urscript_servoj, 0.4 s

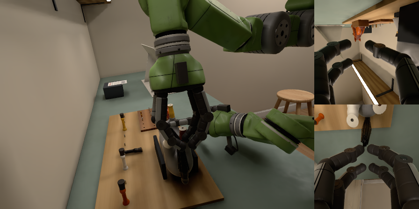R joints -15 29 51 35 139 140 -25, 620 -3 168, 5 23 -97, -98 17 -1, 3, tips 18 -11 146, 18 9 147, -18 11 146, -18 -9 147. L joints -29 8 -5 96 78 -55 -144, 489 -214 80, 32 -92 -21, 95 31 6, 21, tips 18 4 145, 18 -33 147, -18 -33 146, -18 110 122. Torso joints 688. Base. Camera 733 260 359, -24 -89 -38, -94 31 -12
servoj([-0.2535, 0.5081, 0.8884, 0.6195, 2.4258, 2.4405, -0.4277]) # right
rq_move(248) # right
set_thumb([0.018, -0.011, 0.146]) # right
set_index([0.018, 0.009, 0.147]) # right
set_middle([-0.018, 0.011, 0.146]) # right
set_ring([-0.018, -0.009, 0.147]) # right
servoj([-0.5006, 0.1370, -0.0811, 1.6745, 1.3641, -0.9622, -2.5108]) # left
rq_move(212) # left
set_thumb([0.018, 0.004, 0.145]) # left
set_index([0.018, -0.033, 0.147]) # left
set_middle([-0.018, -0.033, 0.146]) # left
set_ring([-0.018, 0.110, 0.122]) # left
set_torso([0.688])
set_base([0.000, 0.000, 0.0000])

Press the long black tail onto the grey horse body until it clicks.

servoj([-0.2514, 0.5103, 0.8663, 0.6264, 2.4415, 2.4192, -0.4165]) # right
rq_move(255) # right
set_thumb([0.018, -0.010, 0.147]) # right
set_index([0.018, 0.005, 0.147]) # right
set_middle([-0.018, 0.006, 0.147]) # right
set_ring([-0.018, -0.005, 0.147]) # right
servoj([-0.4955, 0.1414, -0.0940, 1.6449, 1.3987, -0.9675, -2.4733]) # left
rq_move(211) # left
set_thumb([0.018, 0.005, 0.145]) # left
set_middle([-0.018, -0.033, 0.147]) # left
set_ring([-0.018, 0.107, 0.124]) # left
set_base([0.000, 0.000, -0.0002])
